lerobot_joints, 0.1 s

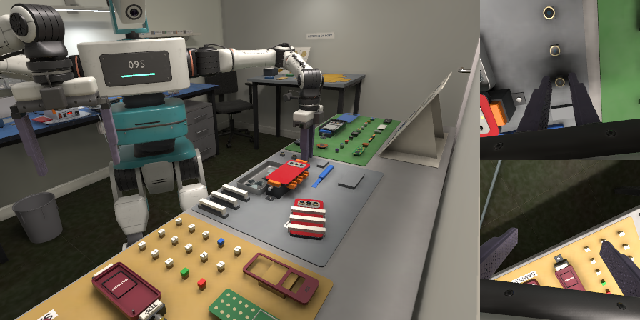R joints 105 26 -91 78 -78 98 -127, 521 -131 191, 0 0 -100, 0 100 0, 128. L joints 91 97 -101 109 86 -81 48, 325 508 22, 0 1 -100, -58 81 0, 27. Torso joints 311. Camera 1133 40 417, -88 25 -40, 29 96 -5
{"right_j1.pos": 104.5, "right_j2.pos": 25.7, "right_j3.pos": -91.0, "right_j4.pos": 78.5, "right_j5.pos": -78.2, "right_j6.pos": 97.8, "right_j7.pos": -126.5, "right_grip.pos": 100, "left_j1.pos": 91.5, "left_j2.pos": 97.2, "left_j3.pos": -101.0, "left_j4.pos": 109.4, "left_j5.pos": 86.2, "left_j6.pos": -81.0, "left_j7.pos": 48.3, "left_grip.pos": 21, "t1.pos": 311.1}

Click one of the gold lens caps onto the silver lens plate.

{"right_j1.pos": 104.5, "right_j2.pos": 25.7, "right_j3.pos": -91.0, "right_j4.pos": 78.5, "right_j5.pos": -78.2, "right_j6.pos": 97.8, "right_j7.pos": -126.5, "right_grip.pos": 100, "left_j1.pos": 91.5, "left_j2.pos": 97.2, "left_j3.pos": -101.0, "left_j4.pos": 109.4, "left_j5.pos": 86.2, "left_j6.pos": -81.0, "left_j7.pos": 48.3, "left_grip.pos": 0, "t1.pos": 311.1}
